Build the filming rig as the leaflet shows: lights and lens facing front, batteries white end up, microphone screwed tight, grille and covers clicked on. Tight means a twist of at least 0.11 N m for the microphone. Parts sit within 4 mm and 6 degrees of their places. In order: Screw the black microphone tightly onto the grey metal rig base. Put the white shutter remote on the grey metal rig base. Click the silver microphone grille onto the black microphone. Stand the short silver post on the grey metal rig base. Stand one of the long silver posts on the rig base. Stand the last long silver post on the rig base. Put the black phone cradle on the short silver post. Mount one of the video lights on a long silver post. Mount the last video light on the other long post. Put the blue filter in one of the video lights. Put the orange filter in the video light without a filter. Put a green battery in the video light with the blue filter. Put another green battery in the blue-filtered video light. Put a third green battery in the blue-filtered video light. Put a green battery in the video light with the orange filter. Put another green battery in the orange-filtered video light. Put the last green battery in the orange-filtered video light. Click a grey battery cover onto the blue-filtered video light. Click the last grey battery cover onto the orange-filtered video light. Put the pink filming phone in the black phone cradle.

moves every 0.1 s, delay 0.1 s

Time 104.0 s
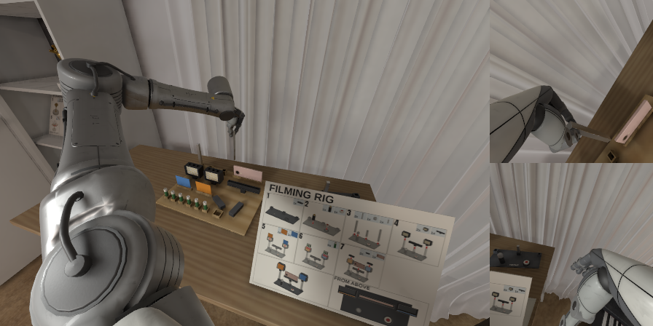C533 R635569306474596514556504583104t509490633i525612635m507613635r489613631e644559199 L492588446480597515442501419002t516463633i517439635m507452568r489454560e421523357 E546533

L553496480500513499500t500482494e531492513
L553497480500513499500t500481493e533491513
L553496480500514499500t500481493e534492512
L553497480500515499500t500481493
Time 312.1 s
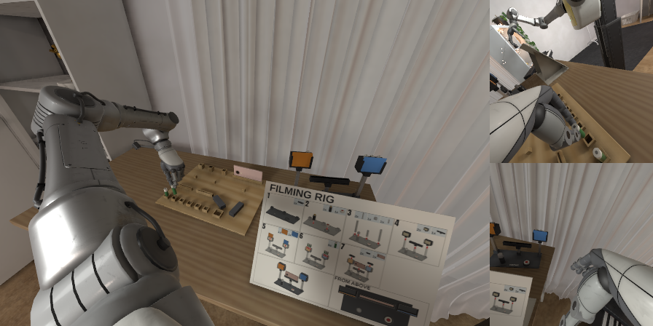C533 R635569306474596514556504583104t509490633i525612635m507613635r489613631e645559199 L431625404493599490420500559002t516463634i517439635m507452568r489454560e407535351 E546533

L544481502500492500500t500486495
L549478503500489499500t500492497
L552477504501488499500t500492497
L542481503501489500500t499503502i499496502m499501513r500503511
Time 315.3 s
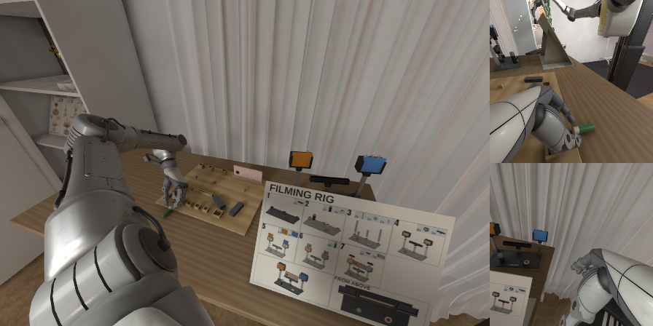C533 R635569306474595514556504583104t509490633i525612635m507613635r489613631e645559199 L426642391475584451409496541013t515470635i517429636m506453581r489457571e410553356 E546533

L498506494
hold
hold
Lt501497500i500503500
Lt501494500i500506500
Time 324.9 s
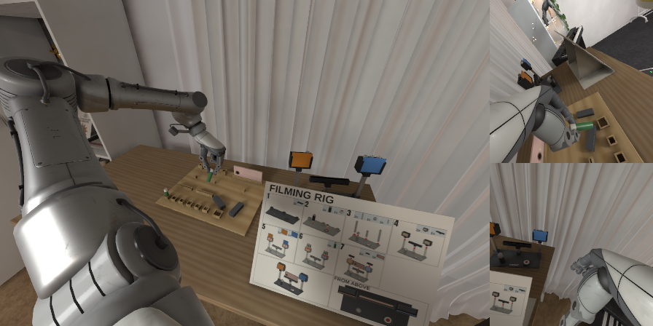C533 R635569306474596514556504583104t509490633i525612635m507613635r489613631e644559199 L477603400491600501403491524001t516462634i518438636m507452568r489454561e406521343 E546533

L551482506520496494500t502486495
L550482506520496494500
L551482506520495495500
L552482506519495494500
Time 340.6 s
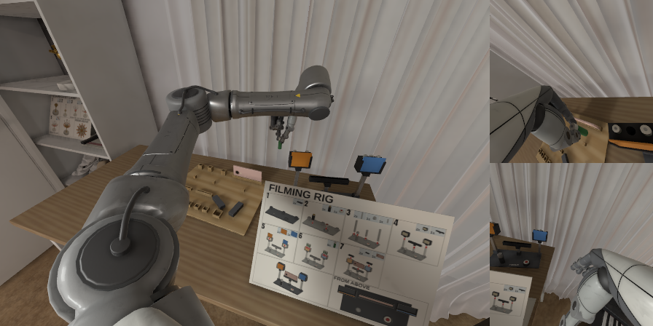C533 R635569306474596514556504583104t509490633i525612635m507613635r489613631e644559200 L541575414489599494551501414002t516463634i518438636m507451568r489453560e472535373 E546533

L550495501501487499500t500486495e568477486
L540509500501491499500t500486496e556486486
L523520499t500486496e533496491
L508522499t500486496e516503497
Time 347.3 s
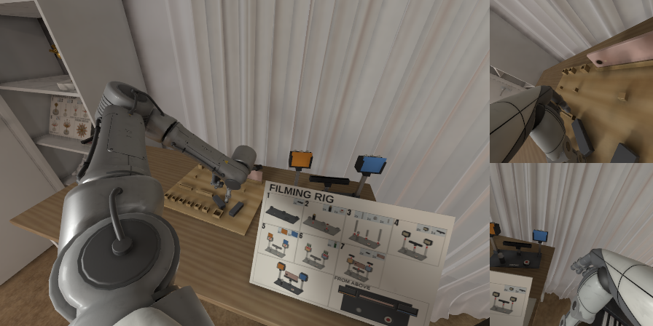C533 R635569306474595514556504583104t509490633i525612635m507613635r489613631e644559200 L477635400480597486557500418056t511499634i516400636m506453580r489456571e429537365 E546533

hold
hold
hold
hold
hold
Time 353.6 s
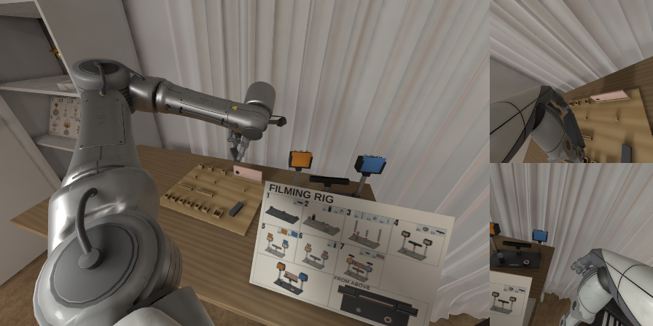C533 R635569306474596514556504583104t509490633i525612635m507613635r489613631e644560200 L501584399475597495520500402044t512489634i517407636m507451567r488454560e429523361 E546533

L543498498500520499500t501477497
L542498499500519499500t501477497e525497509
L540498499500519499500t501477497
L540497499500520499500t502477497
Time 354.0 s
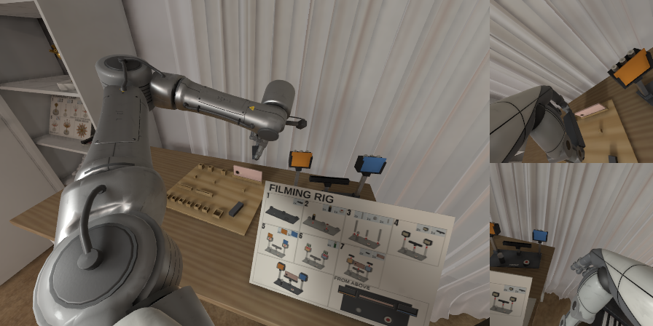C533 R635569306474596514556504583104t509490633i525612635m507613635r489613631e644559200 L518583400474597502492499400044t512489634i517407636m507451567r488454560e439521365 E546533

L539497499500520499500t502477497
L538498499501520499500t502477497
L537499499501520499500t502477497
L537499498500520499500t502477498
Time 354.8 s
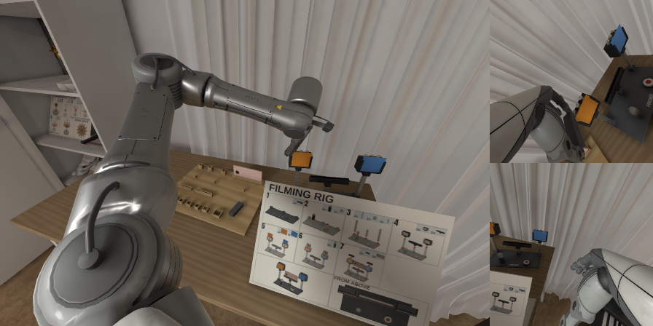C533 R635569306474596514556504583104t509490633i525612635m507613635r489613631e644559200 L550582401480597515439499420044t512489634i517407636m507451567r488454560e454521368 E546533

L537498499500520499500t502477497
L537498499500520499500t502477497
L537498499500520499500t502477498
L538498499500520499500t502477498
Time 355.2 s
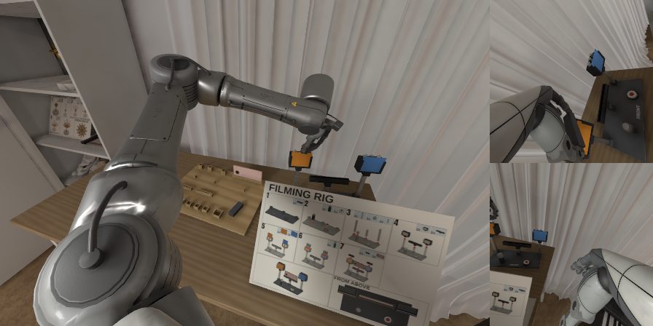C533 R634569306474596514556504583104t509490633i525612635m507613635r489613631e644559200 L566581401484597520419499441044t512489634i517407636m507451567r488454560e463522370 E546533

L539498500500520498500t502477497
L540498500500519498500t502477497i500523498
L540498500500519499500t502477497e534505500
L542499500500520499500t502477497
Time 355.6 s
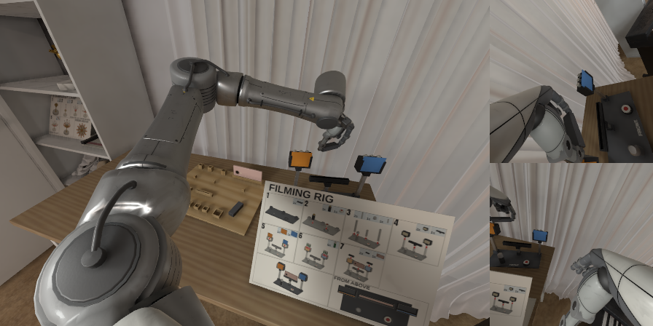C533 R634569306474596514556504583104t509490633i525612635m507613635r489613631e644559199 L583580401491597523406499466044t512489634i516407635m507451567r488454560e475523370 E546533

L544498500500520499500t502477497i502523498
L546498500500519499500t502477497
L549498500501519499500t502477497
L551499501501519499500t502477497
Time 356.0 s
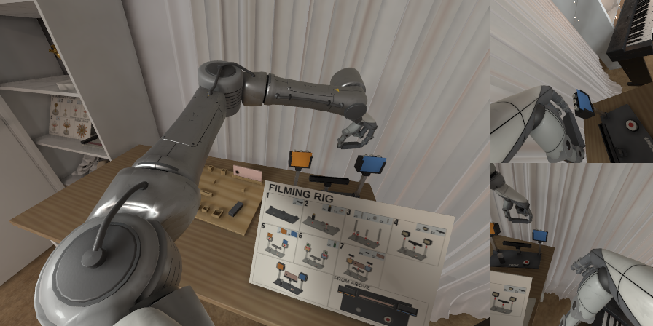C533 R634569306474596514556504583104t509490633i525612635m507613635r489613631e644559200 L602579402497597524400499493044t512489634i516407636m507451567r488454560e492526368 E546533

L552502501500518499500t502478498
L543509499500514499500t502478498
L528518498501508499500t502477497
L513519498501504499500t502477497
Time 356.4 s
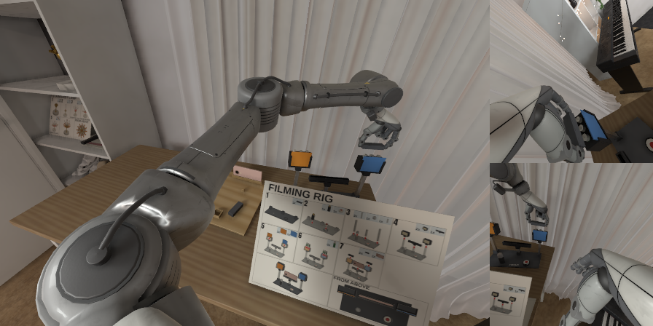C533 R634569306474595514556504583104t509490633i525612635m507613635r489613631e643559200 L620583403503597524401499514044t512489634i516407636m507451567r488454560e511534362 E546533

L503514499t502477497
L499507498t502477497e508507496
Lt502477497
Lt502478497
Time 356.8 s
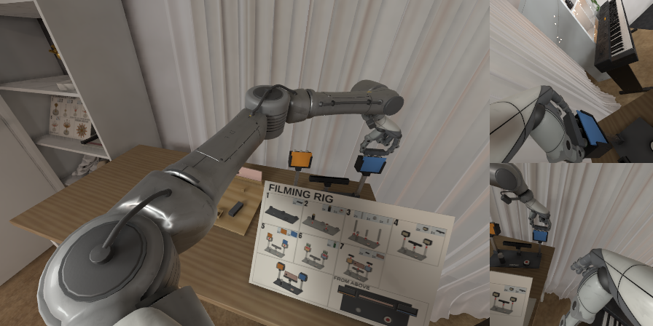C533 R634569306474596514556504583104t509490633i525612635m507613635r489613631e644559200 L622587403504597524401500515044t512489634i516407636m507451567r488454560e513536362 E546533

Lt502478497
Lt502477498
Lt502477498
Lt502477498
L498499497t502477497
Lt502477497
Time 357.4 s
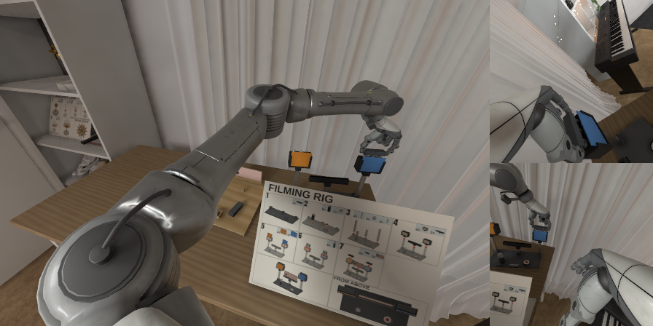C533 R634569306474595514556504583104t509490633i525612635m507613635r489613631e644559200 L622587403504597524401500515044t512489634i516407636m507451567r488454560e513536362 E546533

L498499497t502477497
Lt502477497
Lt501478497
Lt501478497
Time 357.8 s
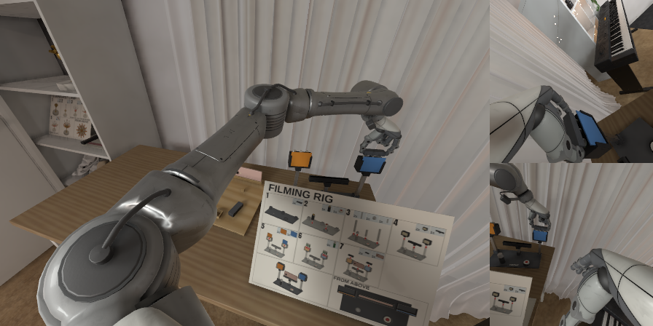C533 R634569306474595514556504583104t509490633i525612635m507613635r489613631e644559200 L621587403504597524401500515044t512489634i516407636m507451567r488454560e513536362 E546533

L499500498t501477497
L499501498t501477498
L499503497t501477498
L499504497501500499500t501477497
L498505497t501477497
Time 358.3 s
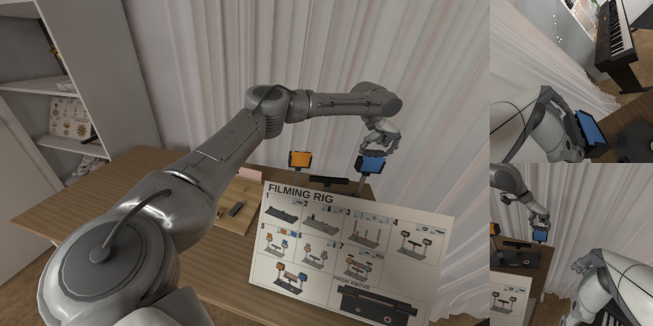C533 R634569306474595514556504583104t509490633i525612635m507613635r489613631e644559200 L621588403504597525401500515044t512489634i516407636m507451567r488454560e512537363 E546533

L498505498t501477497
L499505498t501477497
L499504497t501477497
L499502497t501477497
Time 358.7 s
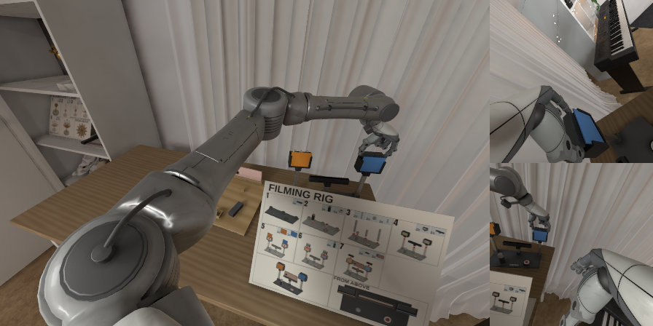C533 R634569306474595514556504583104t509490633i525612635m507613635r489613631e644559200 L621591403504597525401501515044t512489634i516407636m507451567r488454560e512538363 E546533

Lt501478497
Lt501478497
L499500497t501477497
Lt501477498
Lt501477498
Lt501477497
L499496498t501477497
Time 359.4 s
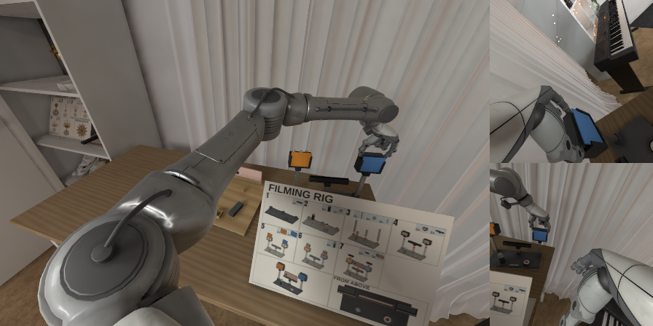C533 R634569306474595514556504583104t509490633i525612635m507613635r489613631e644559200 L621591403504597525401501515044t512489634i516407636m507451567r488454560e512538363 E546533

L499489498t501477497
L499486497t501477497
Lt501477497
L499497497t501478497
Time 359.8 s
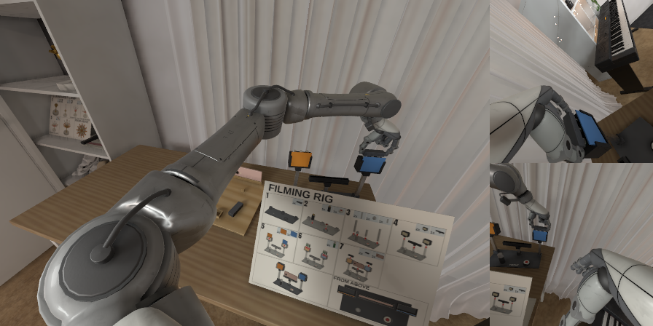C533 R634569306474595514556504583104t509490633i525612635m507613635r489613631e644559200 L621587403504597525401501515044t512489634i516407636m507451567r488454560e512537363 E546533

Lt501478497
Lt501477497
Lt501477498
Lt501477498
Lt501477497
L499500497501500500500t501477497
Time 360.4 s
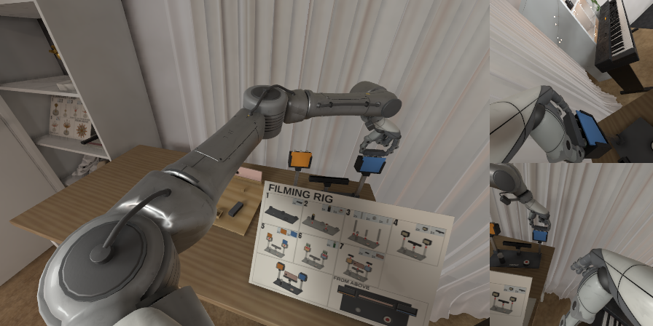C533 R634569306474595514556504583104t509490633i525612635m507613635r489613631e644559200 L621587403504597525401501515044t512489634i516407636m507451567r488454560e512537363 E546533

L499502497t501477497
L499504497501500500500t500477497
L499505497t500478497
L499505497t500478497
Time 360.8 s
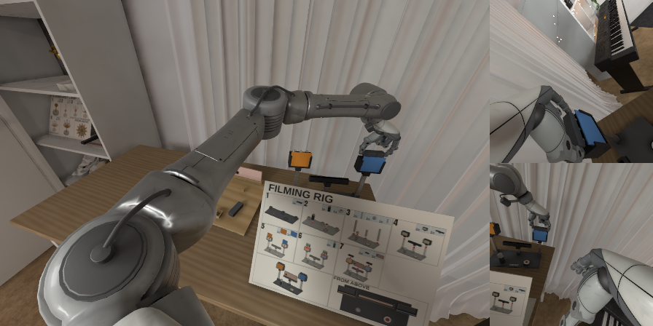C533 R634569306474595514556504583104t509490633i525612635m507613635r489613631e644559200 L621589403504597526401500515044t512489634i516407636m507451567r488454560e512538363 E546533

L499505498t500477497
L499504498t500477497
Lt500477497
L499500497t500477497
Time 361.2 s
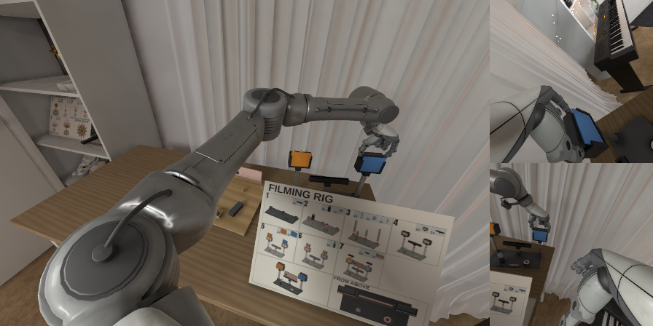C533 R634569306474595514556504583104t509490633i525612635m507613635r489613631e644559200 L621591403504597526401500515044t512489634i516407636m507451567r488454560e512539363 E546533

Lt500477497
Lt500477497
Lt500473496i502527497
Lt501465493i503536493
L499501498t502463493i504537493
L499503498t502463492
L498505497t502463492i503537493
L498507497t502463493
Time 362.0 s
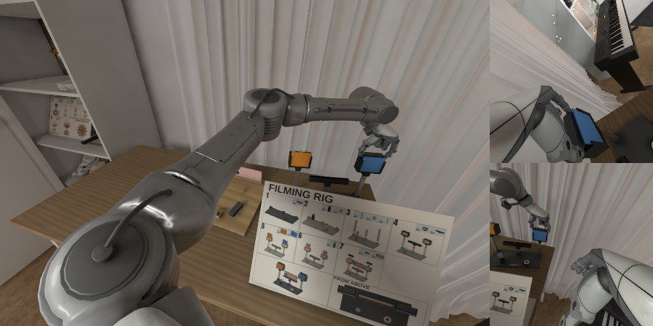C533 R634569306474595514556504583104t509490633i525612635m507613635r489613631e644559200 L621591403505596526401501515043t512489634i518407636m507451567r488454560e512539364 E546533

L499508498t502464493
L500507498t502463492
L500504498t502463492
L499502498t502463492
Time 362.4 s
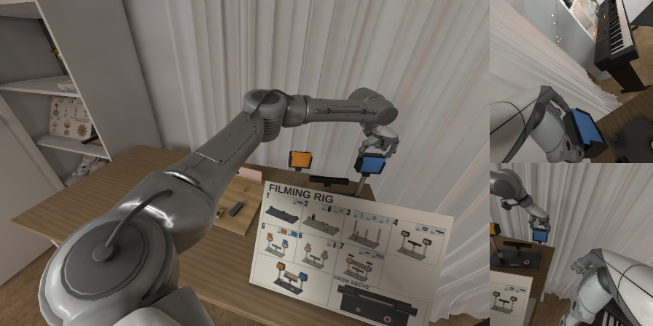C533 R634569306474596514556504583104t509490633i525612635m507613635r489613631e644559200 L622591403505596526401501515043t512489634i516408635m507451567r488454560e512539364 E546533

L499502498t502463492
Lt502463492
Lt502463493
Lt501463493
Lt501463492
L499500498t501463492
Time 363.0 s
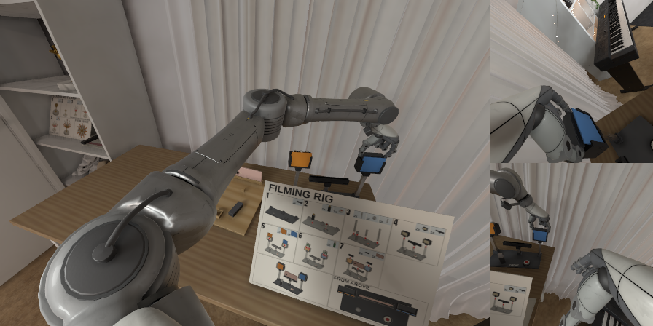C533 R634569306474595514556504583104t509490633i525612635m507613635r489613631e644559200 L621591403505596526401501515043t512489634i516408635m507451567r488454560e512539363 E546533

Lt501463492
Lt501463492
L499500497t501463492
Lt501463492
Lt501463492
Lt501463492
Lt501463492
Lt501465493i503536494
Lt500483498i501517499
Lt500501500i499500500
Li500499500
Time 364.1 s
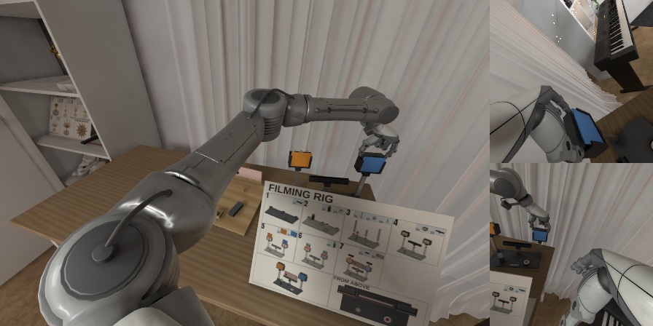C533 R634569306474595514556504583104t509490633i525612635m507613635r489613631e644559200 L621591403504597526401500515044t512490634i517407636m507451567r488454560e512539363 E546533

hold
L499499498t500499500i501500500
Lt500501500i500499500
Lt499505500i500495500m500500501r500501501
Lt499507500i500494500m500501506r500502505
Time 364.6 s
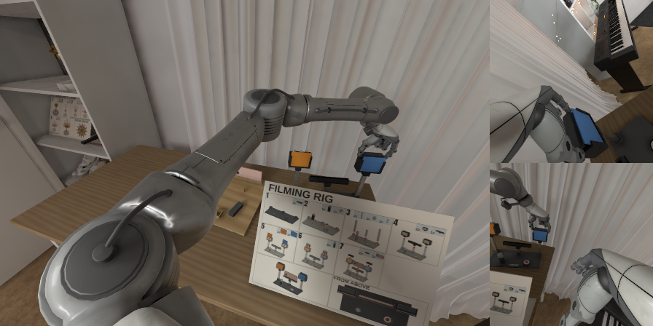C533 R634569306474595514556504583104t509490633i525612635m507613635r489613631e644559200 L621591403504597526401500515050t511493634i517403635m507451568r488454560e512539363 E546533

Lt499504500i499497500m500502508r501501506
Li500501500m500502508r501501506
Lm500500506r500501506
L498498497i500501500
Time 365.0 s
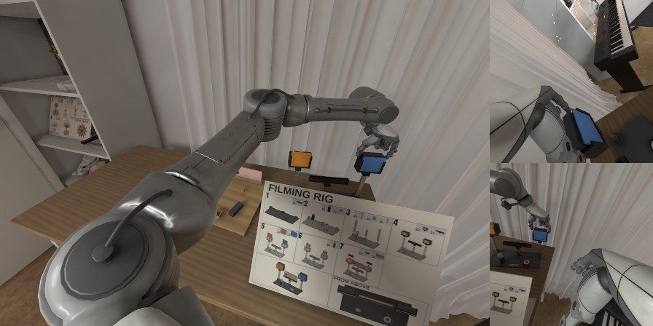C533 R634569306474595514556504583104t509490633i525612635m507613635r489613631e644559200 L621591403504597526401500515054t511497634i516401635m507454578r489456568e512539363 E546533

L499493499m500499502r500500503
L501487502
L502487502m500500501r500500501
L501493500
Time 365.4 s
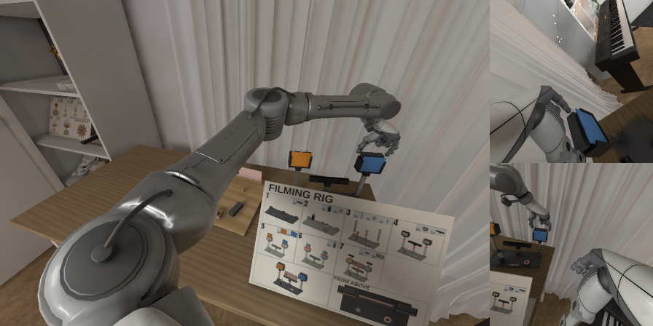C533 R634569306474596514556504583104t509490633i525612635m507613635r489613631e644559200 L622587404504597526401500515054t511497634i516401635m507453580r489456571e513538362 E546533

hold
L499499497
hold
hold
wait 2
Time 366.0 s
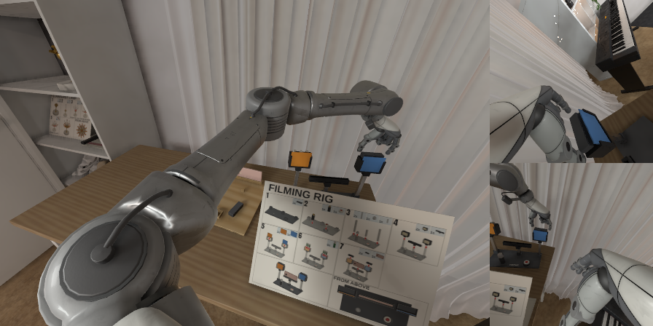C533 R634569306474595514556504583104t509490633i525612635m507613635r489613631e644559200 L622587404504597526401500515054t511497634i516401635m507453580r489456571e514538362 E546533

hold
Lt500498500i500502500
Lt501494500i500506500
Lt501491500i500509500
Lt502490500i500510500
Lt501496500i500505500
Lt501496500i500504500
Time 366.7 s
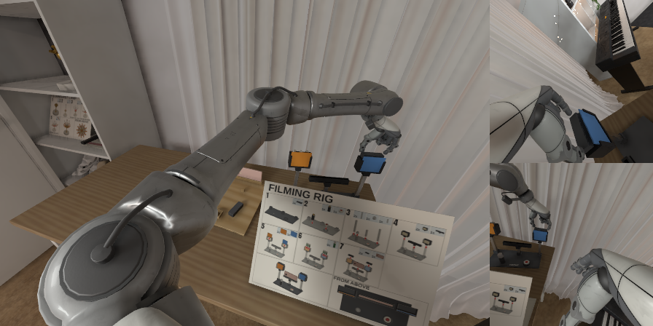C533 R634569306474595514556504583104t509490633i525612635m507613635r489613631e644559200 L622587404504597526401500515038t512487634i516412635m507453580r489456571e514538362 E546533

Lt500497500i500504500
Lt500486499i501515498m500500498r500500498
Lt500501500i500499500m499500500r501500500
Lt500503500r500500501
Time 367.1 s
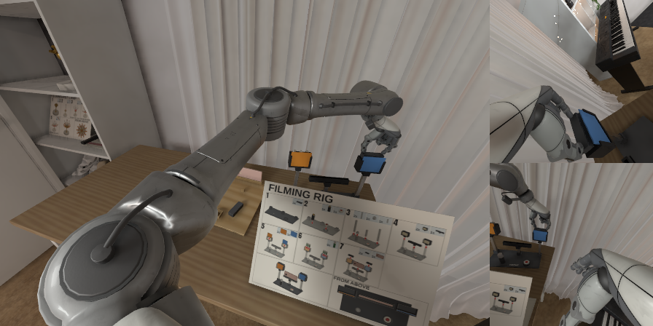C533 R634569306474595514556504583104t509490633i525612635m507613635r489613631e644559200 L622587404504597526401500515025t514479634i517422635m507453579r489456570e514538362 E546533

Lm500500501r500500501
Li500498500
L499500497
L499502497
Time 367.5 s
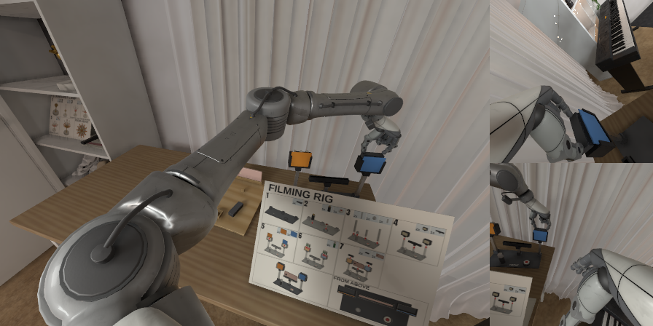C533 R634569306474595514556504583104t509490633i525612635m507613635r489613631e644559200 L622587404504597526401500515035t513484634i516414635m507453580r489456571e514538362 E546533

L499504497
L499505497
L499506497
L499507498
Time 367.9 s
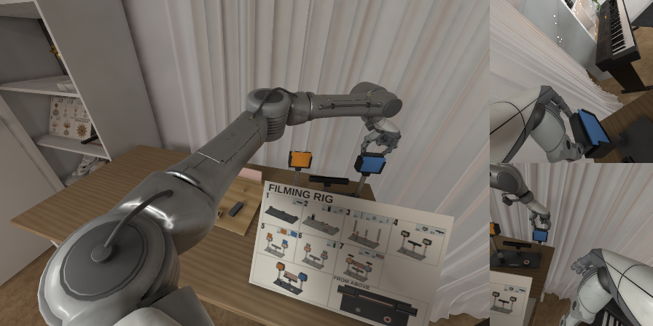C533 R634569306474596514556504583104t509490633i525612635m507613635r489613631e644559200 L622588404505596526401501515035t513485634i516414635m507453580r489456571e514539362 E546533

L499508498t500499501
L499507498
L499505498i500501501
L499502498t499500500
